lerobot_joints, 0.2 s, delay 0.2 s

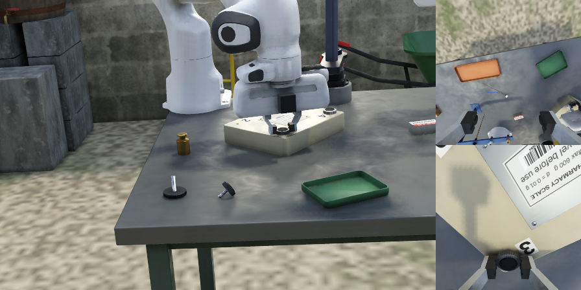R joints -22 34 54 141 -60 31 -122, 398 -65 57, 1 0 -100, -43 90 0, 29. L joints 4 5 3 117 0 58 7, 623 293 300, 0 0 -100, 0 -100 0, 80. Camera 1753 177 504, -91 -26 -33, -25 97 -8
{"right_j1.pos": -21.6, "right_j2.pos": 33.8, "right_j3.pos": 53.9, "right_j4.pos": 141.3, "right_j5.pos": -60.2, "right_j6.pos": 31.4, "right_j7.pos": -122.3, "right_grip.pos": 36, "left_j1.pos": 3.6, "left_j2.pos": 5.0, "left_j3.pos": 3.2, "left_j4.pos": 117.1, "left_j5.pos": -0.3, "left_j6.pos": 57.8, "left_j7.pos": 7.0, "left_grip.pos": 100}

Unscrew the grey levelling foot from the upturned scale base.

{"right_j1.pos": -26.8, "right_j2.pos": 38.9, "right_j3.pos": 58.9, "right_j4.pos": 140.4, "right_j5.pos": -65.4, "right_j6.pos": 36.3, "right_j7.pos": -165.0, "right_grip.pos": 49, "left_j1.pos": 3.6, "left_j2.pos": 5.0, "left_j3.pos": 3.2, "left_j4.pos": 117.1, "left_j5.pos": -0.3, "left_j6.pos": 57.9, "left_j7.pos": 7.0, "left_grip.pos": 100}
